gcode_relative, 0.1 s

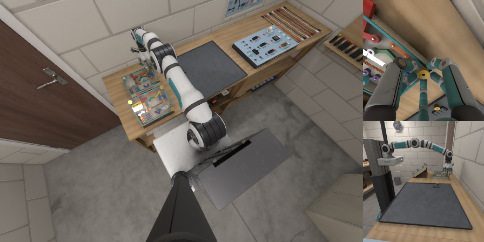R 803 -11 59, 0 0 -100, -21 -98 0, 33, tips 0 -24 146, 23 -8 146, 15 19 146, -14 20 147, -23 -7 146. Base. Camera -8 158 825, 31 -19 -93, -51 -86 0

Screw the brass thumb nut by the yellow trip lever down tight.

G91 G1 X0.2 Y0.2 Z0.3 A-0.1 B0.0 C11.3 S34.3
M100 (little) 0.5 0.0 1.0
